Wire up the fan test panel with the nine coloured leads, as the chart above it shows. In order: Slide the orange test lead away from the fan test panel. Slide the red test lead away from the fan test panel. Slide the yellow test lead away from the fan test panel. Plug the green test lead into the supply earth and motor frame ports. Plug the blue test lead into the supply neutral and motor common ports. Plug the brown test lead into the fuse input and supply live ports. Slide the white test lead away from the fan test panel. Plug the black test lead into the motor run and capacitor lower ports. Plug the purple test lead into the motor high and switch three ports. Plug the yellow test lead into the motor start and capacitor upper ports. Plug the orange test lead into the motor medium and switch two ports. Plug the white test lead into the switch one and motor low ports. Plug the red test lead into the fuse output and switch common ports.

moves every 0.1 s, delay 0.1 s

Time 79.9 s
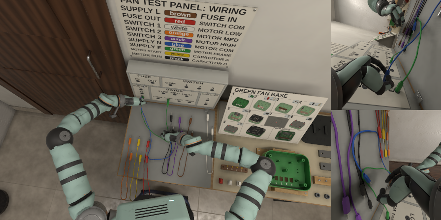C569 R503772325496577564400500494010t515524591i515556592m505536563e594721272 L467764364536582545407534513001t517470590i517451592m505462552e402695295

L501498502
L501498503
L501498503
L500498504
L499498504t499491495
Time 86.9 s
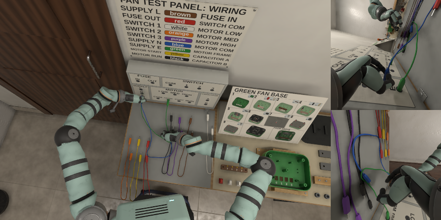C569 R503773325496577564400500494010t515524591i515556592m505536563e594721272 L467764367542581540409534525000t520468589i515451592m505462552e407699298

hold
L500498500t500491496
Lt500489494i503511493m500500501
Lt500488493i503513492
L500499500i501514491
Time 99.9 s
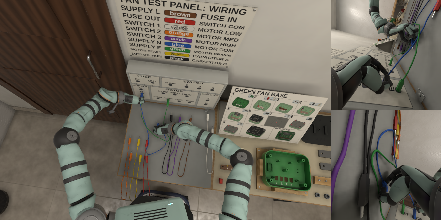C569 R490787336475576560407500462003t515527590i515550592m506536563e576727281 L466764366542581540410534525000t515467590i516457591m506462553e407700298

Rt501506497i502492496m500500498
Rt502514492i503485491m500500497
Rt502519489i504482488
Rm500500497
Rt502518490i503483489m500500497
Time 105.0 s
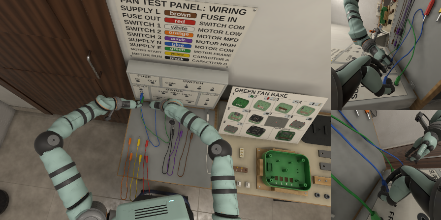C569 R486774363507587549401500514000t517529590i515547592m506538553e550710287 L460761360522583552402517514010t514477591i514444592m505464562e397688290

R502499497
R501499495
R499498493
R499497494t500515491i504485490 L501498498
Rt499511494i503488493m500501499
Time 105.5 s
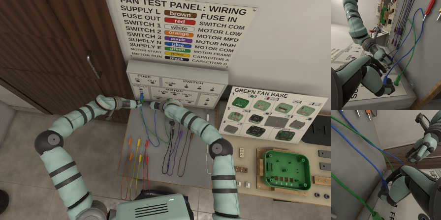C569 R486774362507587549401500514000t517530590i515547592m506538553e551708287 L460761361522583552402517514010t514477591i514444592m505464562e397688290

Rt498509495i502490494
hold
hold
hold
hold
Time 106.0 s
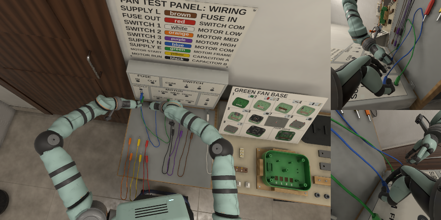C569 R486774362507587549401500514001t514529590i515547592m506539552e551708287 L460761360522583552402517514010t514477591i514444592m505464562e397688290

R500500498
R499501499
R500500501
R501499502
R502498503
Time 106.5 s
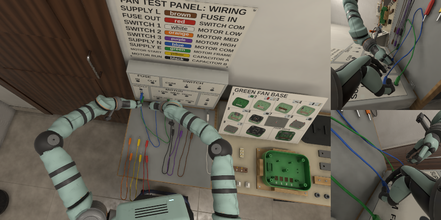C569 R486775363507587549401500514001t514529590i515547592m506539552e550709287 L460761360522583552402517514010t514477591i514444592m505464562e397688290

R502497503
Rt501512494i502488493m500499501
Rt501514493i502487492
Rt502516491i503485490
Rt501518490i502483489
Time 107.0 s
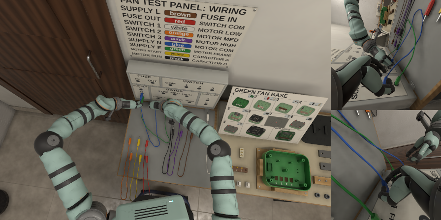C569 R486775363507587549401500514001t516529590i517547592m506538552e550711287 L460761360522583552402517514010t514477591i514444592m505464562e397688290

Rt502520488i503481487
R503497500i504481486
R503498497
R503498495
R501498493t501517490i504483488
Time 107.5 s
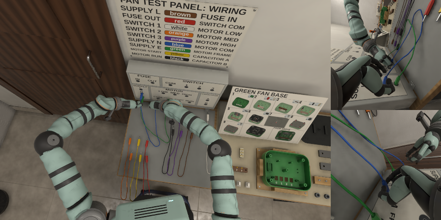C569 R486775363507587549401500514000t516530590i515548592m506538553e551710287 L460761361522583551402517514010t514477591i514444592m505464562e397688290

R501497494t500513493i503486491m500501499
Rt500509495i502490494
hold
hold
Rm500499501
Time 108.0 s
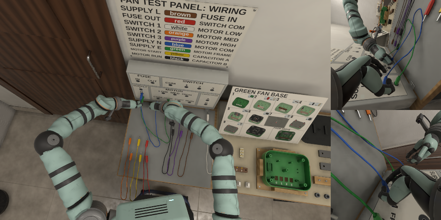C569 R486775362507587549401500514001t515529590i515548592m506539552e551709287 L460761360522583552402517514010t514477591i514444592m505464562e397688290

R502498499
R502498500
R502498502
R501498503
R502498503
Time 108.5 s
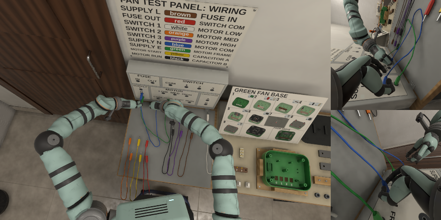C569 R487775363507587549401500514001t515529590i515547592m506538553e551711287 L460761360522583552402517514010t514477591i514444592m505464562e397688290

R502497502t500512494i502488493
Rt500514493i503486492
Rt500515492i503485490
Rt500517491i502483489
Rt501520488i504481486
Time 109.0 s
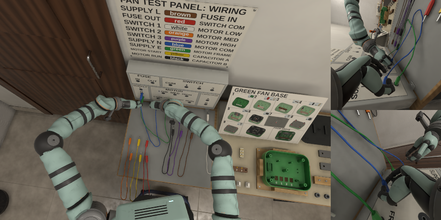C569 R486775363507587549401500514000t516530589i515547592m506538553e551711287 L460761360522583552402517514010t514477591i514444592m505464562e397688290

R502498499
R502498496
R501498494
R500498493t501517489i504482487
Rt500513493i503485491m500501499
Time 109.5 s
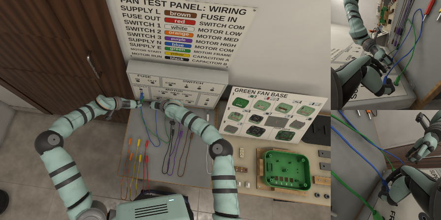C569 R487775363507587549401500514000t516530590i516548592m506538553e551710287 L460761361522583551402517514010t514477591i514444592m505464562e397688290

Rt500509496i502489494
Ri502490494
hold
Rm500499501
hold
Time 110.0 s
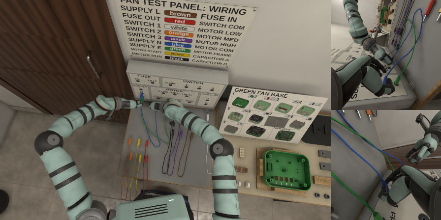C569 R487775362507587549401500514001t515530590i515548593m506538552e552709287 L460761360522583552402517514010t514477591i514444592m505464562e397688290

R501498499
R501498501
R502499502
R502499503
R501497503
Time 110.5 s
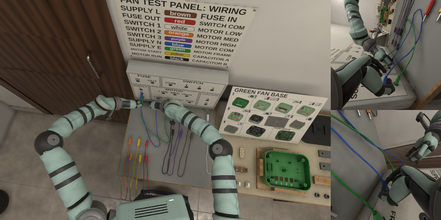C569 R487775363507587549401500514000t516530590i515548592m506538553e551711287 L460761360522583552402517514010t514477591i514444592m505464562e397688290

Rt500512494i503488493
R502498502t500514493i503486492
Rt500515491i504485490
Rt500517490i504483488
R503498501t500519488i504481486
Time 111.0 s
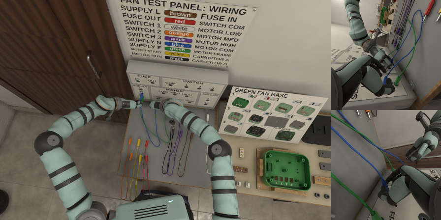C569 R486775364507587549401500514000t516530590i515548592m506538553e551712287 L460761360522583552402517514010t514477591i514444592m505464562e397688290

R502498499
R501498497
R500498495e498496500
R500498493
Rt502517490i503482488
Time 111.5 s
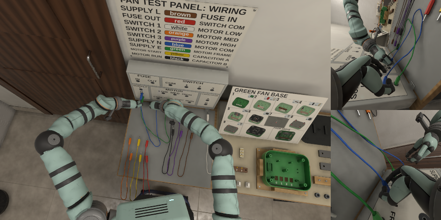C569 R486775363507587549401500514000t514531589i516547592m506538553e551709287 L460761361522583551402517514010t514477591i514444592m505464562e397688290

Rt502513493i502486491m500501499
Rt502508496i501490494
hold
hold
R501498496498503500500
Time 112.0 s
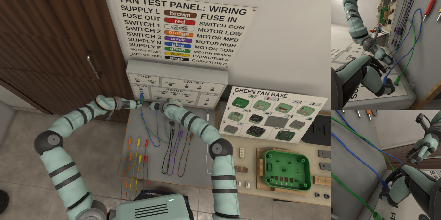C569 R486775362507587549401500514001t513530590i515547592m506538552e551708287 L460761360522583552402517514010t514477591i514444592m505464562e397688290

R501497495496506501500
R501497495495507501500
R501498496496507501500
R501498497498504500500
hold
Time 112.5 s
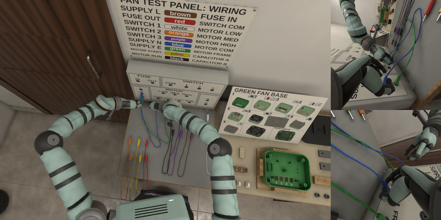C569 R487775361511590542403500525001t513530590i515547592m506539552e549705287 L460761360522583552402517514010t514477591i514444592m505464562e397688290

hold
R501498499
R500498501
R500499501
R501499501
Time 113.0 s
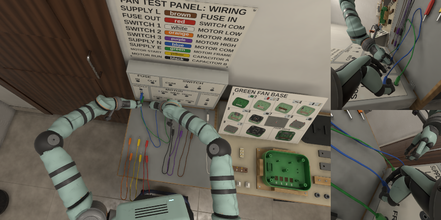C569 R486775362511590541403501525001t513530590i515547592m506539552e548706287 L460761360522583552402517514010t514477591i514444592m505464562e397688290

R502498502
R502498502
R502498503
R502497503t503510496m500499501
R502498502t502512495i502488494
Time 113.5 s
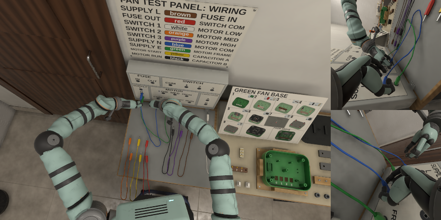C569 R487775363511590541403501525001t515529589i516547592m506538552e548709287 L460761360522583552402517514010t514477591i514444592m505464562e397688290

Rt502514494i503487492
Rt502515492i503485490
Rt502517490i503483488
Rt502518489i504482487
R502498500t502519489i504481486
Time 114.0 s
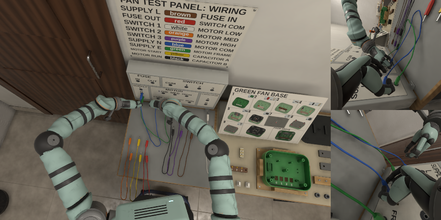C569 R487775363511590542403501524000t515530589i516547592m506538553e547709287 L460761360522583552402517514010t514477591i514444592m505464562e397688290

R501498497
R501498495
R500499494
R499498494t503515492i503484490
R500497495t502511495i502488493m500501499
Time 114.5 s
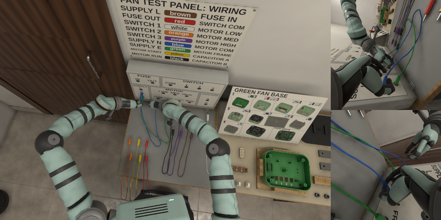C569 R486775362511590542403501525000t514530589i516547592m506538553e548707287 L460761361522583552402517514010t514477591i514444592m505464562e397688290

Rt502509496i501490494
Ri502490494
hold
hold
hold
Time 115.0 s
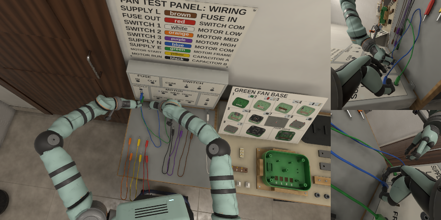C569 R486775362511590542403501525000t513530590i523546592m506539552e548707287 L460761360522583552402517514010t514477591i514444592m505464562e397688290

R502496498
R504495499t505509496i495490494m500499501
R503496500
R502497501
R501498502i501490494
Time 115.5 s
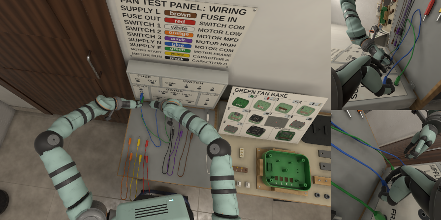C569 R487774363511590541403501525000t517529590i515547592m506538553e549707287 L460761360522583552402517514010t514477591i514444592m505464562e397688290

R501498502
R501498503
R501499503
Rt500512494i499488492
Rt499514493i499486490
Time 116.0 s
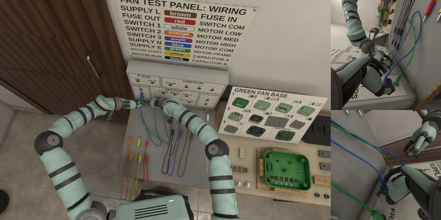C569 R487774364511590541403501525000t519529590i518547592m506538553e547710287 L460761360522583552402517514010t514477591i514444592m505464562e397688290

Rt499516491i500484489
Rt500517490i503484489
Rt500518489i503482488
Rt500519489i504482487
R500498497
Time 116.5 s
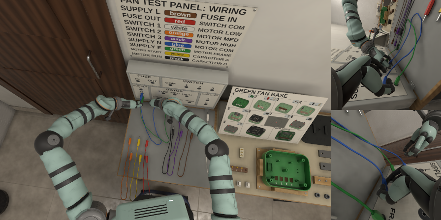C569 R487774365511590542403501525000t520531589i515547592m506538553e547710287 L460761360522583552402517514010t514477591i514444592m505464562e397688290

R498498495t499518489
R496498493t498516491i504483489
R496498493t498512494i503487492m500501499
Rt497508496i502490494
Ri502490494
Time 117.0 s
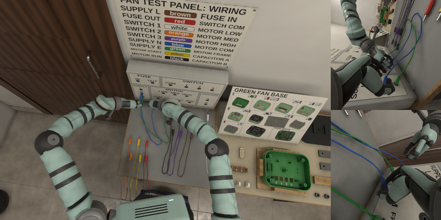C569 R485774363511590542403501525000t519530590i515548592m506538552e547708287 L460761360522583552402517514010t514477591i514444592m505464562e397688290

hold
Rm500500501
hold
R501497497500499500500
R501497496500495500500
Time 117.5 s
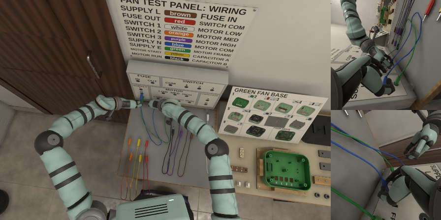C569 R485774363511590542403501525001t517530590i515548593m506538553e547708287 L460761360522583552402517514010t514477591i514444592m505464562e397688290

R502498494500491500500
R502498494500490501500
R502498495500491501500
hold
hold
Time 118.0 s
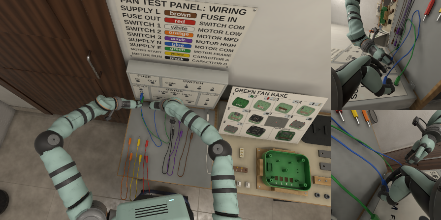C569 R486774361504590543400500510001t517530590i515548593m506538553e551713287 L460761360522583552402517514010t514477591i514444592m505464562e397688290

R501498499
R501499500
R501499500
R501498501
R501498502
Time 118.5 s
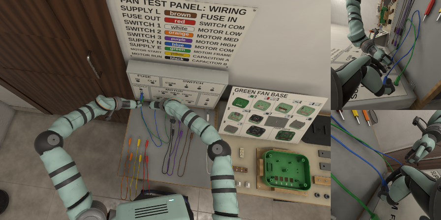C569 R486774362504590543400500510001t517530590i515548593m506538553e551714287 L460761360522583552402517514010t514477591i514444592m505464562e397688290

R502498502
R502498503
R502498503
Rt498510495i502489493
Rt498512494i503487492
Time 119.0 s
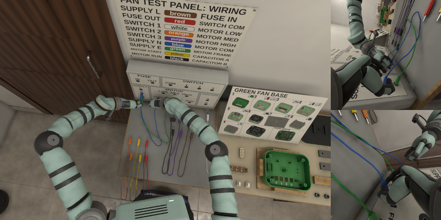C569 R486774364504590542400500510001t518530590i516548592m506538553e548716287 L460761360522583552402517514010t514477591i514444592m505464562e397688290

Rt498514492i502485490
Rt499516491i502484488
Rt500518489i504481486
R502497498t500519489i504481486
R502498496e500496500
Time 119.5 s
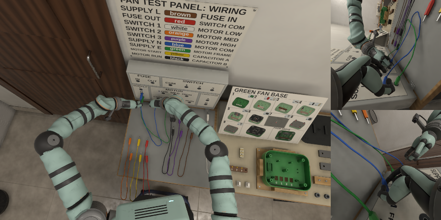C569 R486774364504590542400500510000t517530589i515547592m506538553e548716287 L460761360522583552402517514010t514477591i514444592m505464562e397688290

R502498494
R501497493t500517490i504482487
Rt500513493i503486491m500500499
Rt499508496i502489494
Ri502490494
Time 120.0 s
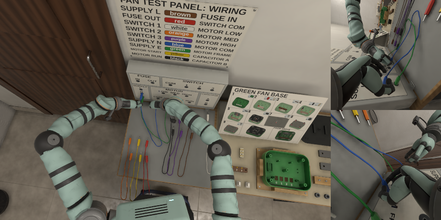C569 R486774362504590543400500510000t515530590i516547592m506538552e550713287 L460761360522583552402517514010t514477591i514444592m505464562e397688290

hold
hold
hold
R501498497
hold
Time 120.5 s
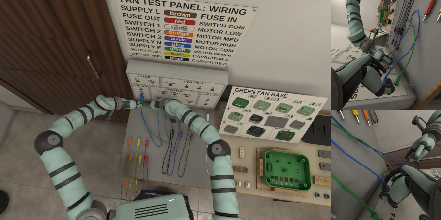C569 R486774362504590543400500510000t513530590i518547592m506538552e550713287 L460761360522583552402517514010t514477591i514444592m505464562e397688290

R504499497
R506500497
R504499498t503509496m500499501
R502498500
R502498502
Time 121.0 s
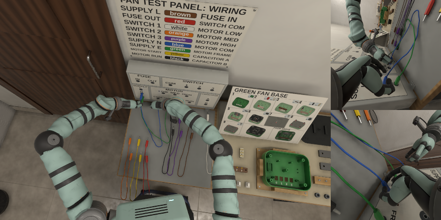C569 R488775362504590543400500510000t514530590i518547592m506538552e552713287 L460761360522583552402517514010t514477591i514444592m505464562e397688290

R501498502
R500498503
R500498503
Rt502511495i500489493
Rt502513494i500487492
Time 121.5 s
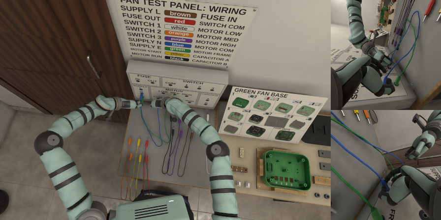C569 R487774364504590542400500509000t515530589i517547592m506537553e549715287 L460761360522583552402517514010t514477591i514444592m505464562e397688290

R502499501t502515492i501485490
Rt503517491i502484489
Rt503518490i503483488
R503497500t503519489i503481486
R503497498
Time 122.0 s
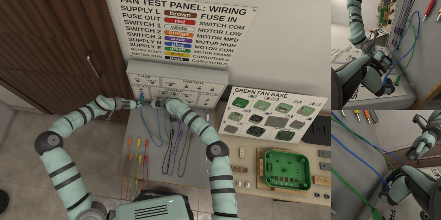C569 R487775364504590543400500509000t515530589i515547592m506537553e550715287 L460761360522583552402517514010t514477591i514444592m505464562e397688290

R502497495
R502497493
R502497493t503515492i503484490
Rt503511495i502488493m500501499
Rt502509497i501490495
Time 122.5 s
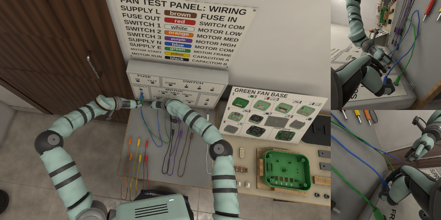C569 R488774362504590543400500510000t515530590i515547592m506538553e552713287 L460761360522583552402517514010t514477591i514444592m505464562e397688290

hold
Rt501509496i502490494
R500498499
R498498499
R497499499
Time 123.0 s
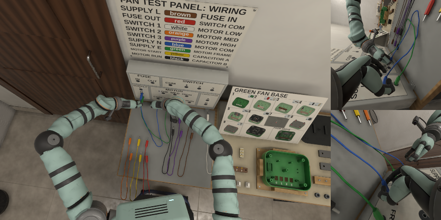C569 R487774362504590542400500510001t516530590i515548593m506538552e551713287 L460761360522583552402517514010t514477591i514444592m505464562e397688290

R497500500
R498500500
hold
hold
hold
R501497499
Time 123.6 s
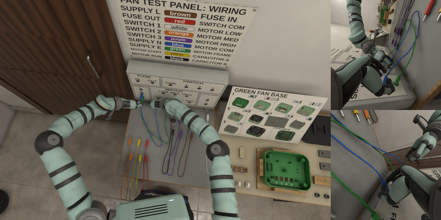C569 R486775363504590542400500510001t516530590i515548593m506538552e550715287 L460761360522583552402517514010t514477591i514444592m505464562e397688290

R501497501
R501498502
R502498502
hold
hold
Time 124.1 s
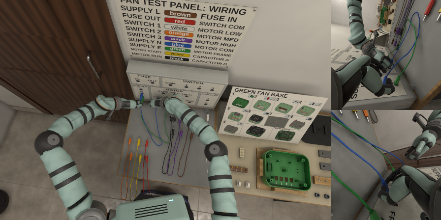C569 R486775365504590542400500510001t516529590i515547592m506538552e548716287 L460761360522583552402517514010t514477591i514444592m505464562e397688290

R501498499
hold
Rt500511494i502488492m500499501
Rt500514492i503485490
R502497500t501516491i503484489
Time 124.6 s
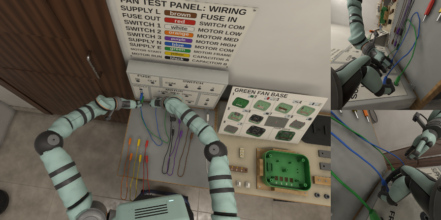C569 R486775365504590543400500510000t516530590i517547592m506538552e548716287 L460761360522583552402517514010t514477591i514444592m505464562e397688290

R502497502t500512494i501487492
R502498503
R503498504t501514493i503486491
Rt501516492i503484489
Rt501517490i504482487
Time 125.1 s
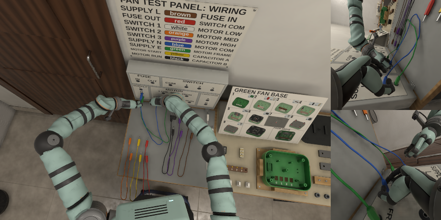C569 R487775367504590542400500509000t517530590i515547592m506537553e545718287 L460761360522583552402517514010t514477591i514444592m505464562e397688290

Rt501519489i504481486
hold
Rt500515492i503485490
R501498499t500505498i501494497
Rt500499500i499500500
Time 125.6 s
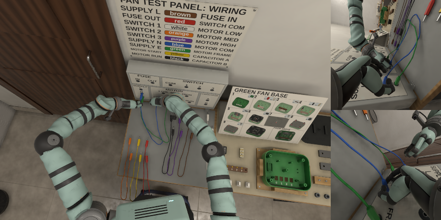C569 R487775367504590543400500510000t517530590i516547592m506537553e546718287 L460761360522583552402517514010t514477591i514444592m505464562e397688290

R500498498t500498500i499501500
R500498496t500498500i500502500
R500498490t500498500
R500497484i500502499
R500496482t500499500
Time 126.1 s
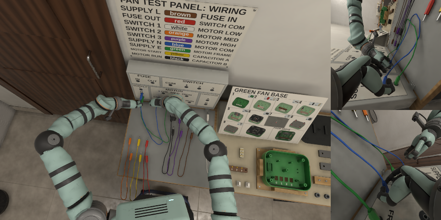C569 R486774364504590543400500510005t517527590i515550592m506537553e550715287 L460761361522583551402517514010t514477591i514444592m505464562e397688290

R501496485t499499500i499503500m500500502
R501497491t499501500m500500505e502495500
R501498496t499501500i500501500m500498506
Rt499500500m500499506
Rm500500505
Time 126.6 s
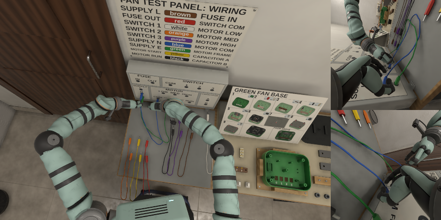C569 R486774360504590543400500510005t516527590i515553592m506536559e552711287 L460761360522583552402517514010t514477591i514444592m505464562e397688290

Rt499502501i500497500
Rt499504501i500495500
R501498499i500495500
R501498500t500504500i501494500
Rt500503500i501495500
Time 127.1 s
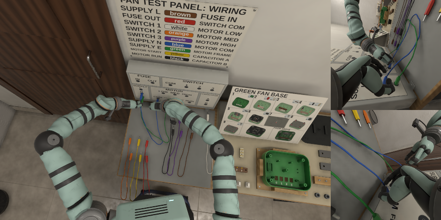C569 R486774360504590542400500510000t515530591i515547592m506537562e552711287 L460761360522583552402517514010t514477591i514444592m505464562e397688290

R501498499t500503499i501495499
R501498500t500503500i501495499
Rt500504500i501495499
R502498500i501495498
Rt500505497i500495496
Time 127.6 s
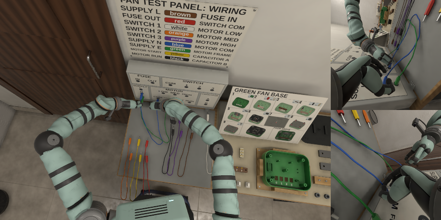C569 R486774361504590542400500510000t515532592i517543593m506537562e552712287 L460761360522583552402517514010t514477591i514444592m505464562e397688290

R502499501t501513492i502488491m500500498
R502499503t503519486i504482485m500500497
R502499506t503520485i505481484
R502500507t503520486m500500497
R503500509
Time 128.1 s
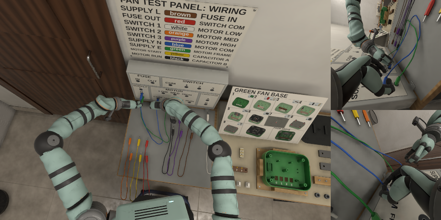C569 R486774362504590543400500510000t515533590i516543591m506537559e550714287 L460761360522583552402517514010t514477591i514444592m505464562e397688290

R503501508500500500500m500500497
R504501508
Ri504482486m500500497
hold
Rm500500498
